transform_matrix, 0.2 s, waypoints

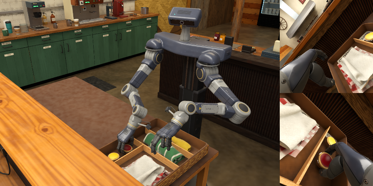R 567 31 26, 0 -5 -100, 100 -1 0, 47, tips 15 10 124, 24 73 126, 6 72 125, -10 41 60, -21 40 55. L 580 302 192, 28 9 -96, -95 18 -26, 77, tips 15 0 124, 23 -93 125, 6 -93 125, -10 -40 66, -22 -39 60. Base. Camera 1328 908 964, -63 -64 -44, -71 70 0
right matrix: 0.008 1.000 0.004 0.567 0.999 -0.008 -0.052 0.031 -0.051 0.004 -0.999 0.026; gripper: 0.047; thumb: 0.015 0.010 0.124; index: 0.024 0.073 0.126; middle: 0.006 0.072 0.125; ring: -0.010 0.041 0.060; little: -0.021 0.040 0.055
left matrix: -0.147 -0.950 0.275 0.580 -0.980 0.178 0.092 0.302 -0.136 -0.256 -0.957 0.192; gripper: 0.077; thumb: 0.015 0.000 0.124; index: 0.023 -0.093 0.125; middle: 0.006 -0.093 0.125; ring: -0.010 -0.040 0.066; little: -0.022 -0.039 0.060
base: 0.000 0.000 0.000

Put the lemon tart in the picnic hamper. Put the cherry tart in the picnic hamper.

right matrix: 0.008 1.000 0.005 0.567 0.999 -0.007 -0.049 0.031 -0.049 0.005 -0.999 0.026; gripper: 0.044; thumb: 0.015 0.011 0.124; index: 0.024 0.072 0.126; middle: 0.006 0.071 0.125; ring: -0.010 0.041 0.061
left matrix: -0.146 -0.951 0.272 0.581 -0.980 0.176 0.091 0.302 -0.134 -0.253 -0.958 0.192; gripper: 0.078; little: -0.021 -0.039 0.060
base: 0.000 0.001 0.000
